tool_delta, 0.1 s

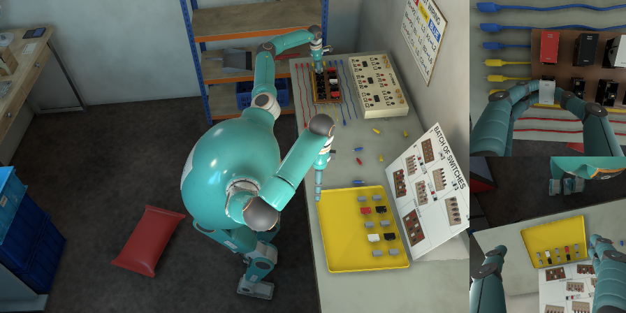R 149 1035 813, 0 100 0, 18 0 98, 126, tips 0 -75 146, 12 74 147, -12 74 147. L 294 1320 1770, 14 99 5, -5 5 -100, 17, tips 0 16 144, 12 -18 146, -12 -18 146. Base. Camera 2188, -9 74 67, 99 12 0

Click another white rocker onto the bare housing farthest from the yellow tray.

R500500500 L500500503500491500485t500472485i500523490m500524490 B500500500
